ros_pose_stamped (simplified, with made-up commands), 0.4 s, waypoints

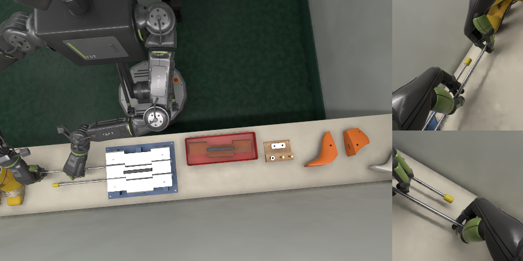R 505 -373 888, -1 18 -98, 100 1 0, 0, tips 8 46 121, 18 46 122, 7 44 67, -10 42 60, -21 40 54. L 508 -216 898, 33 -10 -94, -76 56 -33, 3, tips 15 -39 123, 24 -57 125, 6 -56 124, -10 -41 59, -22 -41 53. Base. Camera 470 295 1861, -9 1 -100, 9 100 0
right_pose: {position: {x: 0.5050, y: -0.3726, z: 0.8882}, orientation: {x: -0.702, y: -0.706, z: -0.064, w: 0.068}}
right_gripper: {position: 0.0000}
right_thumb: {thumb_x: 0.0081, thumb_y: 0.0456, thumb_z: 0.1214}
right_index: {index_x: 0.0178, index_y: 0.0456, index_z: 0.1222}
right_middle: {middle_x: 0.0065, middle_y: 0.0443, middle_z: 0.0669}
right_ring: {ring_x: -0.0101, ring_y: 0.0417, ring_z: 0.0598}
right_little: {little_x: -0.0212, little_y: 0.0404, little_z: 0.0539}
left_pose: {position: {x: 0.5082, y: -0.2159, z: 0.8979}, orientation: {x: -0.452, y: 0.875, z: -0.121, w: 0.125}}
left_gripper: {position: 0.0030}
left_thumb: {thumb_x: 0.0155, thumb_y: -0.0388, thumb_z: 0.1235}
left_index: {index_x: 0.0237, index_y: -0.0572, index_z: 0.1250}
left_middle: {middle_x: 0.0064, middle_y: -0.0565, middle_z: 0.1243}
left_ring: {ring_x: -0.0096, ring_y: -0.0414, ring_z: 0.0588}
left_little: {little_x: -0.0216, little_y: -0.0408, little_z: 0.0533}
base: {forward: 0.0000, left: 0.0000, turn_left: 0.000}

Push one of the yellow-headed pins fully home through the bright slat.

right_pose: {position: {x: 0.5052, y: -0.3706, z: 0.8862}, orientation: {x: -0.702, y: -0.706, z: -0.064, w: 0.067}}
right_thumb: {thumb_x: 0.0174, thumb_y: 0.0434, thumb_z: 0.1232}
right_index: {index_x: 0.0163, index_y: 0.0517, index_z: 0.1245}
right_middle: {middle_x: 0.0065, middle_y: 0.0444, middle_z: 0.0671}
right_ring: {ring_x: -0.0103, ring_y: 0.0417, ring_z: 0.0599}
right_little: {little_x: -0.0208, little_y: 0.0405, little_z: 0.0540}
left_pose: {position: {x: 0.5084, y: -0.2139, z: 0.8939}, orientation: {x: -0.453, y: 0.876, z: -0.119, w: 0.118}}
left_gripper: {position: 0.0023}
left_thumb: {thumb_x: 0.0155, thumb_y: -0.0378, thumb_z: 0.1235}
left_index: {index_x: 0.0235, index_y: -0.0562, index_z: 0.1240}
left_middle: {middle_x: 0.0064, middle_y: -0.0566, middle_z: 0.1250}
left_ring: {ring_x: -0.0096, ring_y: -0.0414, ring_z: 0.0619}
left_little: {little_x: -0.0206, little_y: -0.0396, little_z: 0.0564}
base: {forward: -0.0001, left: -0.0001, turn_left: 0.000}
